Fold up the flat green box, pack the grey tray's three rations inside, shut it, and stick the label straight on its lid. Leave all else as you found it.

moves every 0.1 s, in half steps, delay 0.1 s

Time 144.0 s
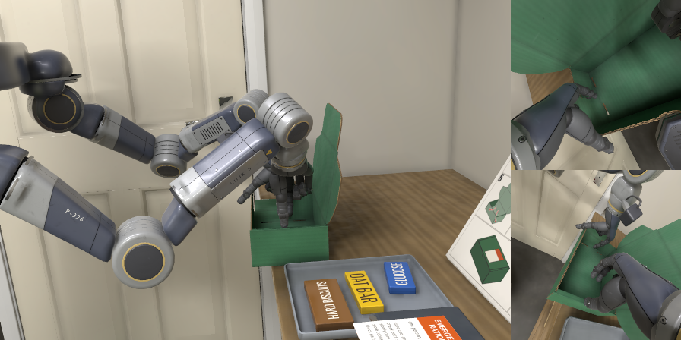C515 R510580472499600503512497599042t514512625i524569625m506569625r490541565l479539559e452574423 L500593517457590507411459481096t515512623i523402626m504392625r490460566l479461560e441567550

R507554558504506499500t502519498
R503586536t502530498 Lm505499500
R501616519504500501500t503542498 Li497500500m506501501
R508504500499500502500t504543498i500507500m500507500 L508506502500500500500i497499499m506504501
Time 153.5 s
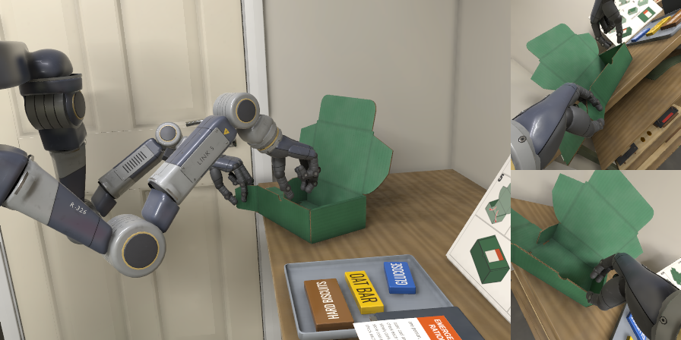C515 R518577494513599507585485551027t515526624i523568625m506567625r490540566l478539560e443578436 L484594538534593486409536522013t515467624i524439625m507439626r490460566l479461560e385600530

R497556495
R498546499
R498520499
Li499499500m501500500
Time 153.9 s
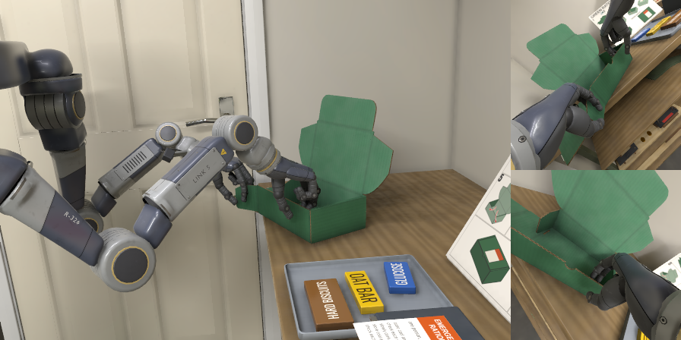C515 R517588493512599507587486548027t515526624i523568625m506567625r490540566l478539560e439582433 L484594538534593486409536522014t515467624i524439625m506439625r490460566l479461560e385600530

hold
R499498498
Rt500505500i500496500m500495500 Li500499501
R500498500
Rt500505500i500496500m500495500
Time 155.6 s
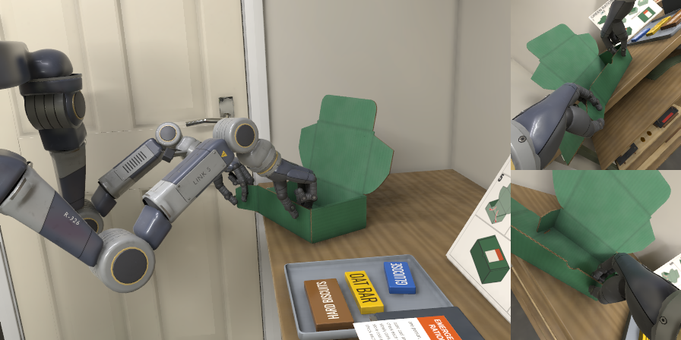C515 R517588494512599507587486548000t515540624i523553625m506553625r490540564l479539558e439582433 L484594538534593486409536522014t515467624i524438625m506438625r490460566l479461560e385600530

R463498469500518500500r500500497l501500497 L491498487500518500500m500501500
R461498467500518500500r500500497 L491498487500520500500
R461500469500518500500r500500497l500500498 L494498486500520500500i500500501
R459500468500520500500r500500497l500500498 L496498484500518500500
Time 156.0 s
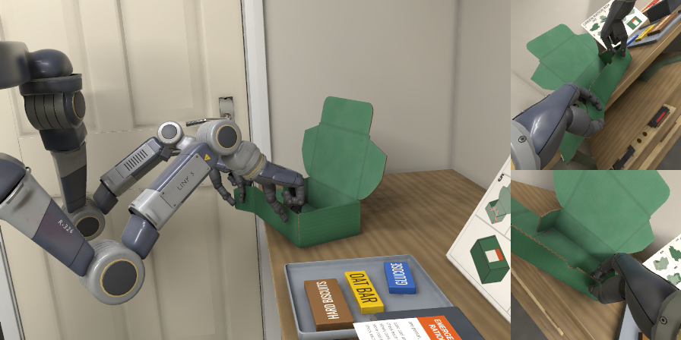C515 R511588488514599506591485538000t516540624i524552625m509552625r490540561l479539555e434587431 L483594536532593482413536533014t515467624i523438625m506438625r490460566l479461560e386599533

R459500468499520502500 L494498484498520499500
R459498468499520502500r499501498l500501498 L495498482498520499500
R460498471500520500500 L496498482500520500500
R460500471500520500500 L497498481500520500500
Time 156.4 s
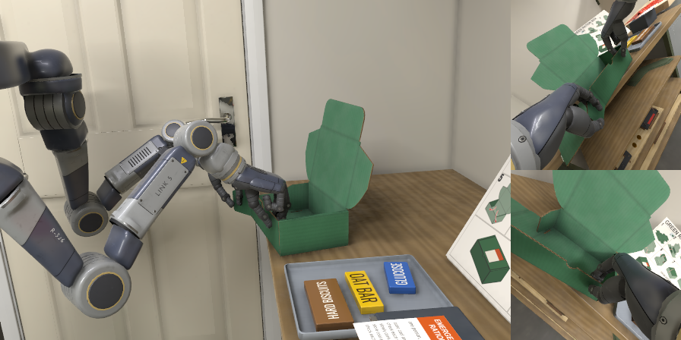C515 R501588480514599504597486522000t516540624i524552625m509552625r490540558l479540552e427592429 L482594532528593477419536546014t515467624i524439626m506439625r490460566l479461560e387598539

R458500470498520499500r500501499l500501499 L499498479500520500500
R459498468498520501500 L499498479500520500500
R469500475499516502500 L498498483498516499500
R485500488500508500500i497489495m496486492r500502499l500501499
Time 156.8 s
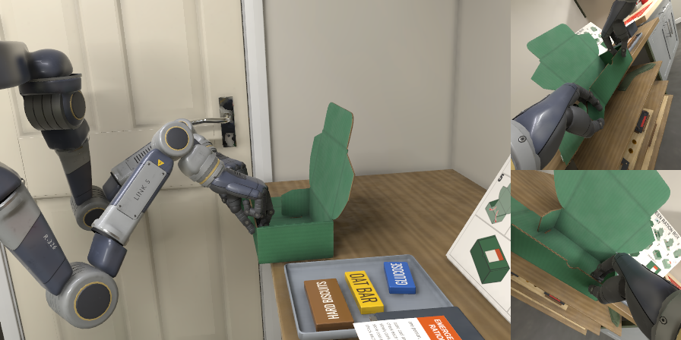C515 R494588474514599501599486508000t516540624i524552625m509552625r490541557l478541551e423594427 L482594528525593473426536557014t515467624i523439626m506439625r490460566l479461560e389596543

L499498498500502500500m501499500
L499498498
hold
Rt501513495i498495498m499493496 Li501500499
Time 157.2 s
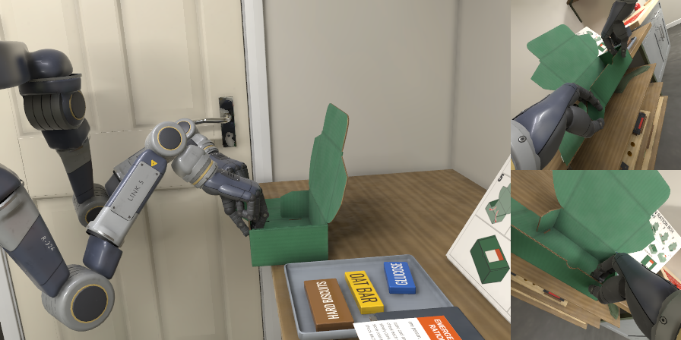C515 R492588473514599501599486505000t516540624i524552625m507552625r490543556l478542551e422595427 L482594527524593472429536560014t515467624i524439626m507438625r490460566l479461560e389596544

Rt501500500i500500501m501500500
Rt500499500i500501500m500501500 Li500499500m500500501
Rt500498500i500502500m500502500
Rt500497499i500504499m500504499
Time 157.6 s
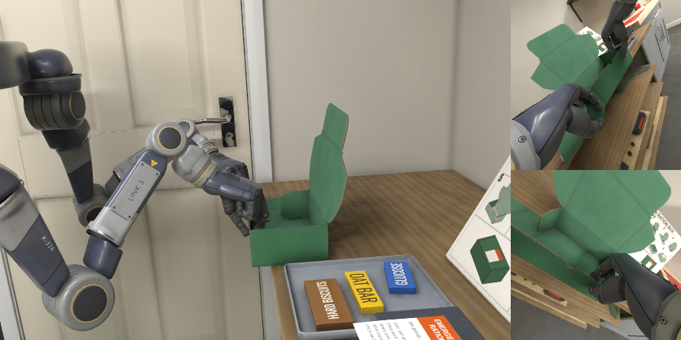C515 R492588473514599501599486505001t516538624i525554626m508554626r490543556l478542550e422595427 L482594527524593472428536560014t515467624i524439625m507438625r490460566l479461560e389596544

Rt500492500i501509500m500510500r500499502l500499501
Rt500488500i500513500m500514500r500496504l501498505 Lm499499500
Rm499510500r500498506l500499504
Rr500499504l500500504
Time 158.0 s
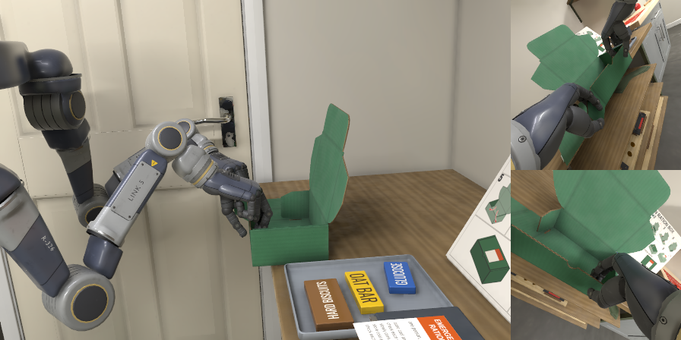C515 R492588473514599501599486505018t516530624i525563625m507564625r490541558l478541552e422595427 L482594527524593472428536560014t515467624i524438625m506438626r490460566l479461560e389596544

Ri499502500r500500502l501499504
Rr500500502
Rt499499501r500500502l501499503 Lm501500499
Rr500500502
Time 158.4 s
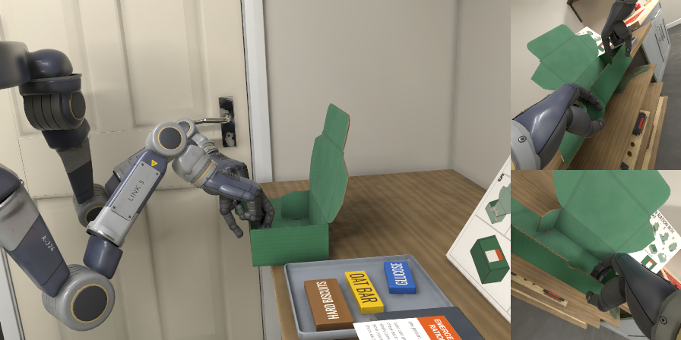C515 R492588473514599501599486505029t516525624i524569625m506569625r490540563l479539558e422595427 L482594527524593472428536560015t515467624i524438625m506438626r490460566l479461560e389596544

Rr500500502
Rr500500502 Li499500500m500501500
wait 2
R498472499
R498448499
R498442499500498500500
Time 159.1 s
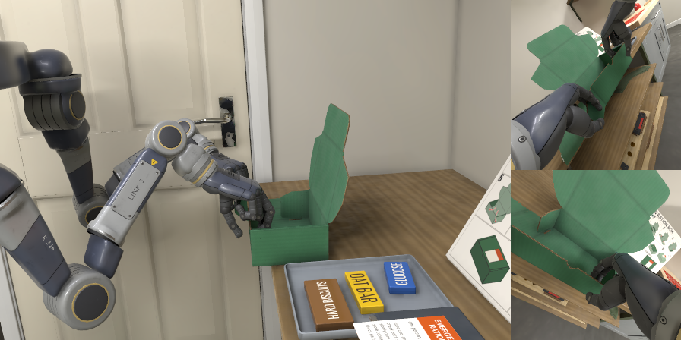C515 R492586473514599501599486505029t515524625i524569625m506569625r490540566l479539559e423594428 L482594527524593472428536560014t515467624i523438625m506438625r490460566l479461560e389596544

R500448500500494500500
R506464502499484502500 Lm500501500
R512484503499474502500
R515494506499468502500 Li501500500
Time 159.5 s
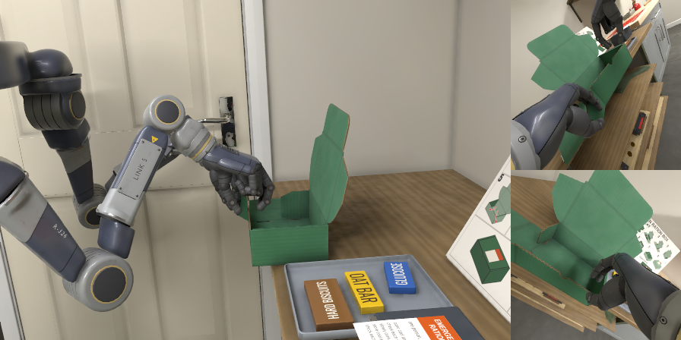C515 R493575474514599501598486511029t515524625i524569625m506569625r490540566l479539559e429589432 L482594527524593472428536560014t515467624i523438625m506438625r490460566l479461560e389596544

R517498507498466501500
R517498507498464501500
R516500509499464502500
R516500509500464500500
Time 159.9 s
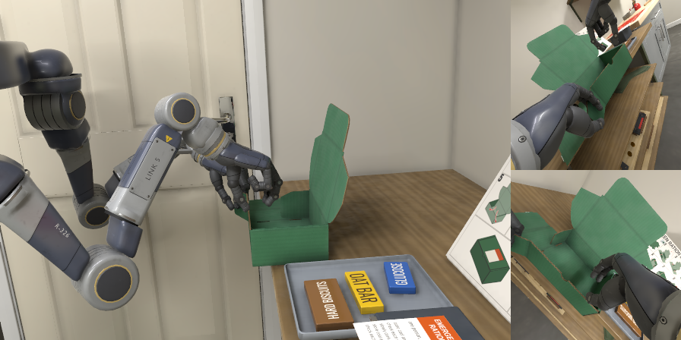C515 R496575476512599503592488536029t515524625i524569625m506569625r490540566l479539559e433588431 L482594527524593472428536560014t515467624i524439625m506438625r490460566l479461560e389596544

R517500507500464500500
R517498507499464502500 Li499500501
R516498509499464502500
R517500507499466502500 Li499500500
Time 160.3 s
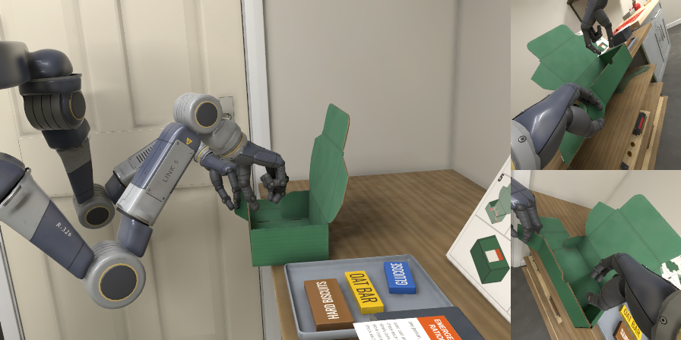C515 R501575478509599505577490563029t515524625i524569625m506569625r490540566l479539559e438585429 L482594527524593472428536560014t515467624i524438626m506439625r490460566l479461560e389596544

R515500506499466502500
R514498508499464502500
R516500509499464502500
R517500507499464502500
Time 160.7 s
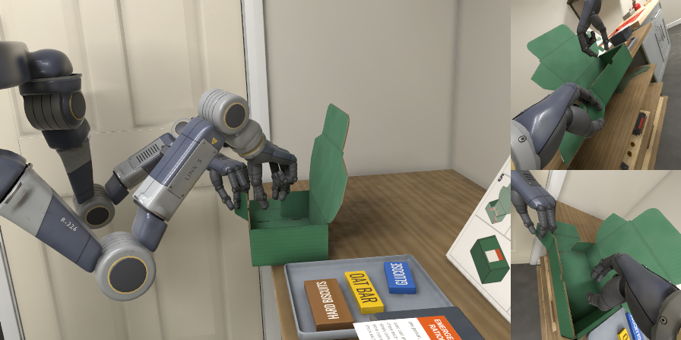C515 R504575480506600506560492580029t515524625i524569625m506569625r490540566l479539559e442582428 L482594527524593472428536560014t515467624i523439626m506439625r490460566l479461560e389596544

R516500509498464499500
R516498509498466499500
R514500508499466502500
R515502506499466502500
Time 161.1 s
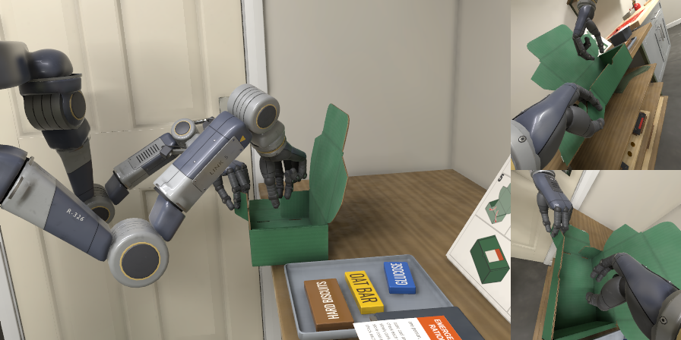C515 R508575483504600505536494593029t515524625i524569625m506569625r490540566l479539559e448576428 L482594527524593472428536560014t515467624i523439626m506439625r490460566l479461560e389596544

R515508506499468502500 Li501500500
R509528505500478500500
R504550501500488500500 Lm500499500
R501566498
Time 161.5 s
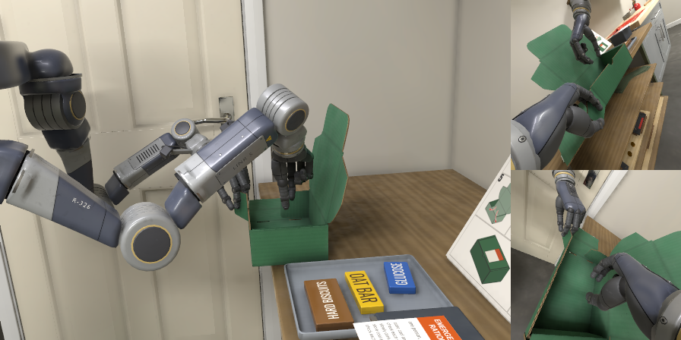C515 R511579484501600505514495599029t515524625i524569625m506569625r490540566l479539559e452571429 L482594527524593472428536560014t515467624i524439626m506439625r490460566l479461560e389596544

R499574498
R498570499
R498558499 Li499499500
R499542498 Lm500501500
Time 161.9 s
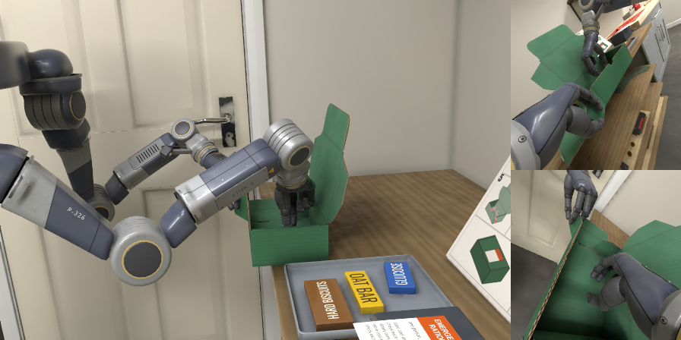C515 R512594485500600505512495599029t515524625i524569625m506569625r490540566l479539559e448576427 L482594527524593472428536560014t515467624i524439626m506438625r490460566l479461560e389596544

R499532498
R497530497 Li500500499
R497540497
R498542499
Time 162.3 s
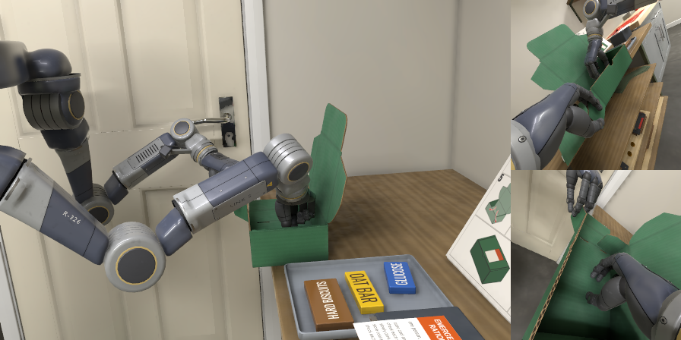C515 R512599484502600506513494599029t515525624i524569625m506569625r490540566l479539559e447578426 L481594527524593472429537560014t515467624i524438625m506438626r490460566l479461560e389596544

hold
Li500499501
Lm501501499
R494540498501498502500 L502498501
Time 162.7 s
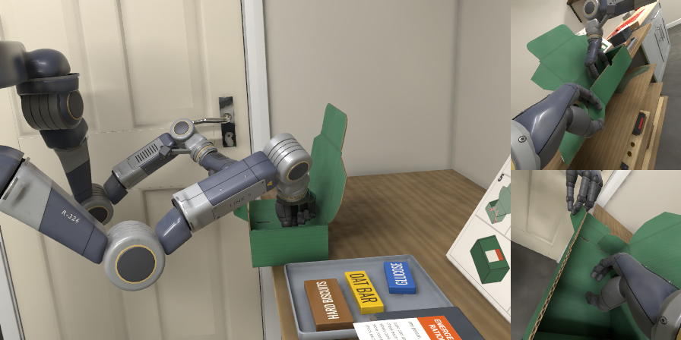C515 R512599484502600505513495599029t516525624i524569625m506569625r490540566l479539559e447577427 L481594527524593472429537560014t515467624i524439625m506438626r490460566l479461560e389596544

Rt498500501 L499488504
R496540499t498499501 L496478507
L495472509m500501499
Rt497499501 L495470509e501488525
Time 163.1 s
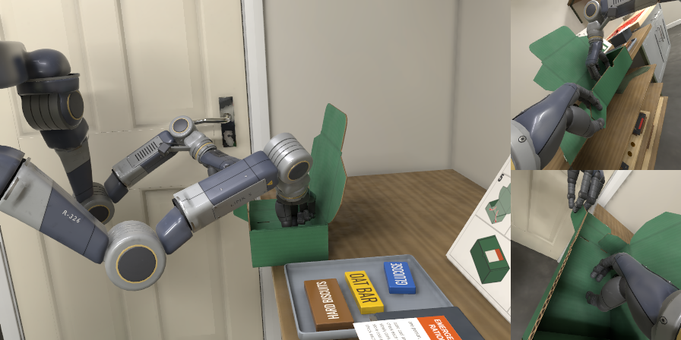C515 R512599484502600504512496599028t516525624i524569625m506569625r490540566l479539559e447577427 L481591528524593472428537560015t516467624i524438625m507438625r490460566l479461560e390595545

L495472509e501488525
Rt497499502 L494474509m499500500e501490519
L495476505500496500500e498496508
Rt496498502 L493482502498490499500m500500501e493504496
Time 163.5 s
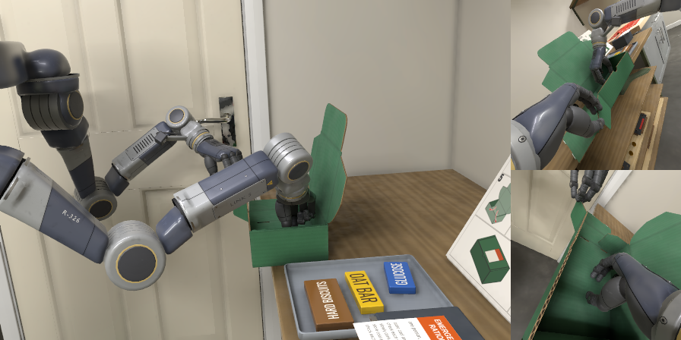C515 R512599484502600504512496599028t516525624i524569625m506569625r490540566l479539559e447577427 L479585529524593472429537560014t515467624i524438625m507439624r490460566l479461560e390593550

L490490497497480497500i500501500
L488496491495472496500
L485500486495466496500
L485500486495464496500
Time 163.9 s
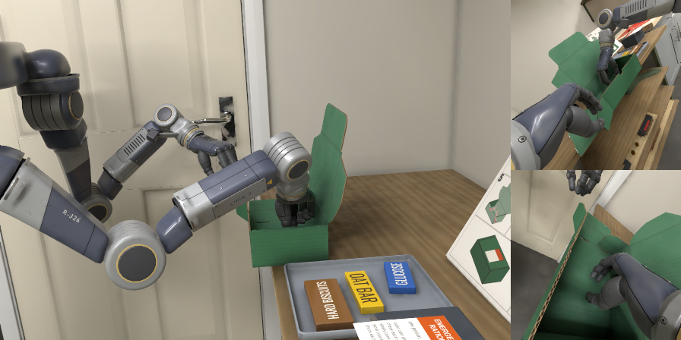C515 R512598485502600504512496599029t516525625i524569625m506569625r490540566l479539559e448577427 L476582529530592474422540548014t515467624i524439625m507439625r490460566l479461560e387596543

Rt496498500 L487500486495466496500
Rt496498500 L489500489495468496500
L490508491494470498500
Rt496498500 L494518492496474499500
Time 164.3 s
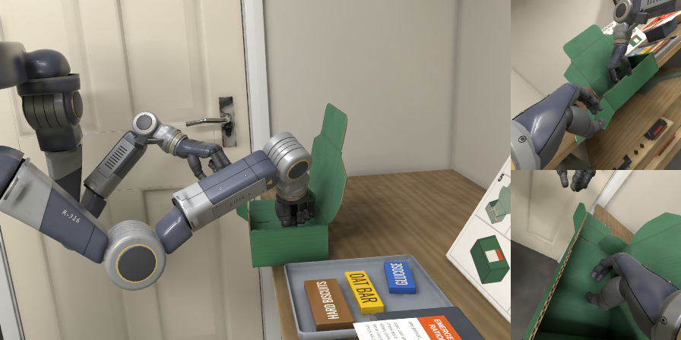C515 R512599485502600504512496599029t515525625i524569625m506569625r490540566l479539559e448577427 L473582526540589479414544524014t515467624i524439625m507439625r490460566l479461560e384602520

L503534497498484499500
L512548501e502488426
L515558504e498488448
L515556504e496490460
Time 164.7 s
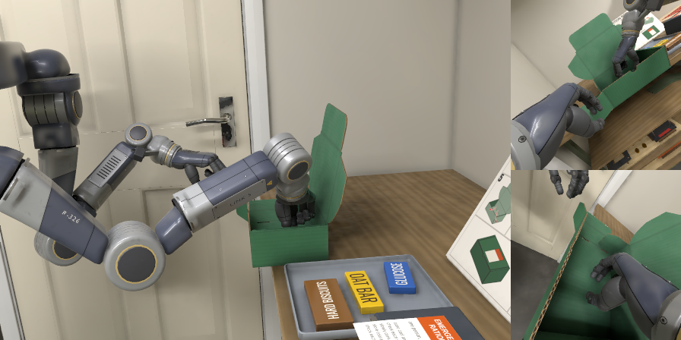C515 R512599484502600504512496599028t515526624i524569625m506569625r490540566l479539559e447577427 L473588525543588482412545512014t515467624i524439625m507439625r490460566l479461560e386600496

L512536503e498494477
Le502500494
L504502501500498500500
Rt496497501
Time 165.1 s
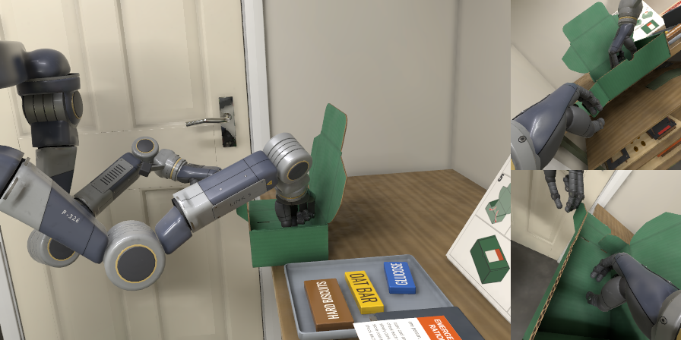C515 R512599484502600504513496599028t515525624i524569625m506569625r490540566l479539559e447577427 L474596526543589482412545512014t515467624i524439625m507439625r490460566l479461560e386598491

L502500501
L505500504
L524500511
L542498520
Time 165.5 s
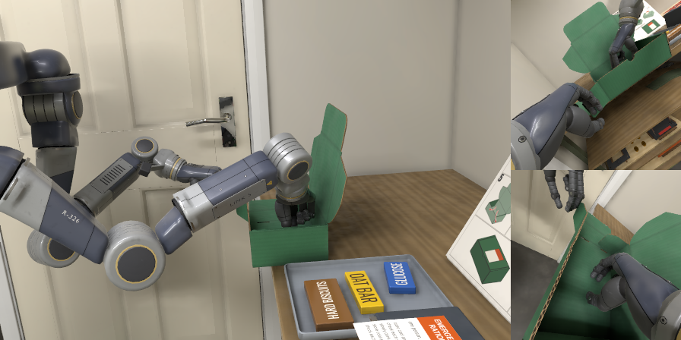C515 R512599484502600504513496599028t515525624i524569625m506569625r490540566l479539559e447577427 L475596526543588483412545511014t515467624i524439625m507439625r490460566l479461560e386599491

L549498524499504504500m500499500
Rt495497502 L550498522498508506500
L553498512497512510500
L556494501498516516500
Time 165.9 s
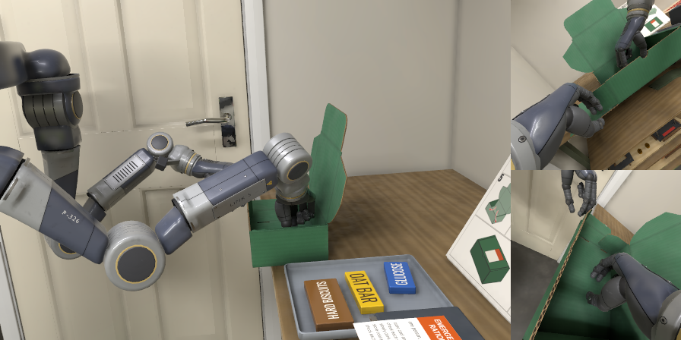C515 R512599485502600504513496599029t515525624i524569625m506569625r490540566l479539559e447577427 L485595531539590480411542515014t515467624i524439625m507439625r490460566l479461560e385601524

Rt496497501 L554488492499518520500m499499500
L550484483500520523500
L542484476503520526500
Rt496497500 L535484472505520528500i500498500
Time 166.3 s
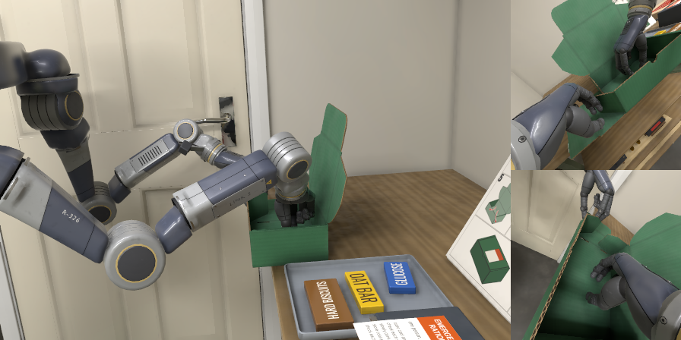C515 R512598485502600504513496599029t515525625i524569625m506569625r490540566l479539559e447577427 L494593529523594475408530526014t515468624i523440625m506438625r490460566l479461560e394593548

L527484468507520529500
L522484466507520529500m501501500
L518488464507522527500i501498501
L517492461508522525500i501498501
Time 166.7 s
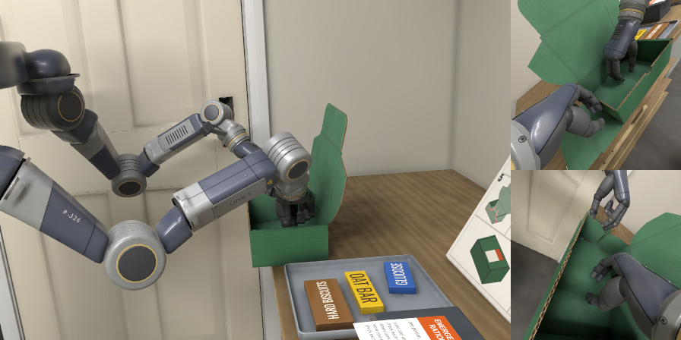C515 R512599485502600504513496599029t515524624i524569625m506569625r490540566l479539559e447577427 L499589523498597478409508541014t515468624i523439625m506438625r490460566l479461560e412580561

L512498456505516518500e555460505
Rt496498500 L505500452503512511500
L496502453
L488502459
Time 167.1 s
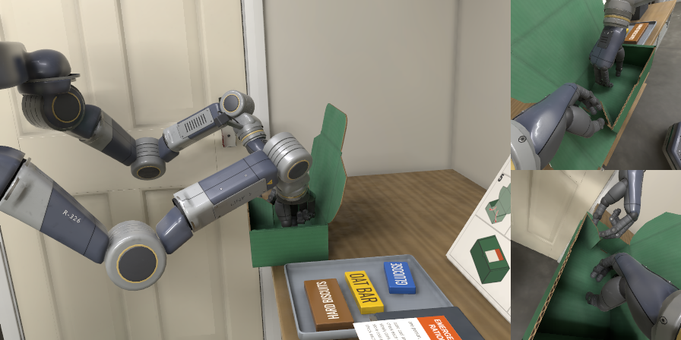C515 R512599485502600504513496599029t515524624i524569625m506569625r490540566l479539559e447577427 L500588514482597483415493553014t515468624i524438626m507439625r490460566l479461560e425571563

Rt495498501 L488502474
L492502485i500500499
Rt495498502 L494502492i500501499
L497502497t501501501
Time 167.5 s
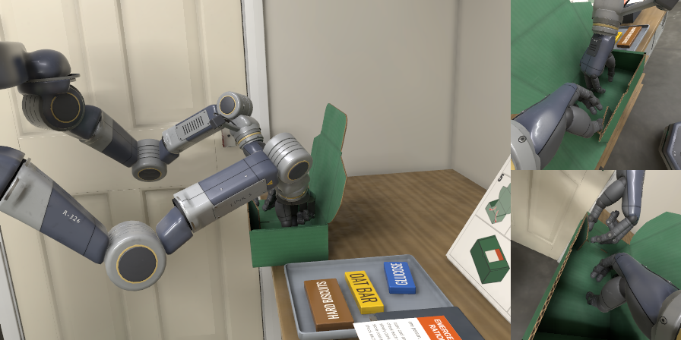C515 R512599485502600504513496599029t515525624i524569625m506569625r490540566l479539559e447577427 L498588507482597483416493554014t514467624i524438625m507439625r490460566l479461560e425573561

Rt495499501 L506502510
L514502525
L517500536t502501500
L516500540501498498500
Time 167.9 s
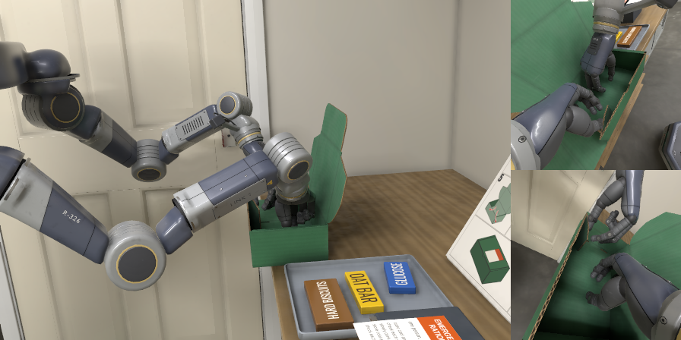C515 R512599484502600504513496599028t515525624i524569625m506569625r490540566l479539559e447577427 L498588510481597483416493554014t514468625i524438625m507439625r490460566l479461560e425572561

L510502538499494496500t501501500
L503502534497490495500t499500500
Rt494499501 L497504528496490493500
L494504521497490489500
